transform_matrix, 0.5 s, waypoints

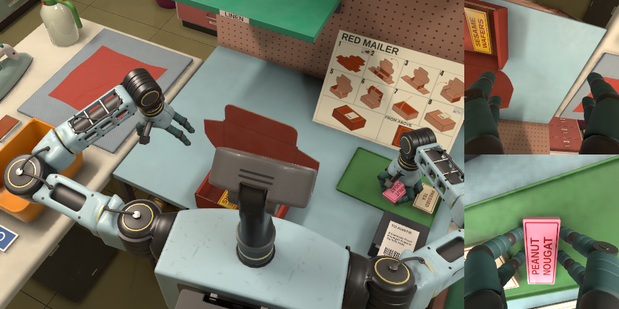R 533 -297 838, 0 0 -100, 51 86 0, 39, tips 19 -27 130, 19 27 131, -19 27 131, -19 -28 131. L 414 338 1050, 26 0 -97, -1 100 0, 112, tips 19 66 131, 19 -67 131, -19 -66 131, -19 66 131. Base. Camera -317 -89 2011, 58 19 -79, 28 -96 -3
right matrix: -0.863 0.506 -0.002 0.533 0.506 0.863 0.004 -0.297 0.004 0.002 -1.000 0.838; gripper: 0.039; thumb: 0.019 -0.027 0.130; index: 0.019 0.027 0.131; middle: -0.019 0.027 0.131; ring: -0.019 -0.028 0.131
left matrix: -0.965 -0.006 0.260 0.414 -0.005 1.000 0.002 0.338 -0.260 0.000 -0.965 1.050; gripper: 0.112; thumb: 0.019 0.066 0.131; index: 0.019 -0.067 0.131; middle: -0.019 -0.066 0.131; ring: -0.019 0.066 0.131
base: 0.000 0.000 0.000

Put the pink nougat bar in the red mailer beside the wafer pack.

right matrix: -0.858 0.514 -0.002 0.529 0.514 0.858 -0.004 -0.297 0.000 -0.005 -1.000 0.871; gripper: 0.024; thumb: 0.019 -0.018 0.128; index: 0.019 0.011 0.127; middle: -0.019 0.011 0.126; ring: -0.019 -0.012 0.127
left matrix: -0.965 -0.006 0.263 0.414 -0.006 1.000 -0.001 0.337 -0.263 -0.002 -0.965 1.050; index: 0.019 -0.066 0.131; middle: -0.019 -0.066 0.130
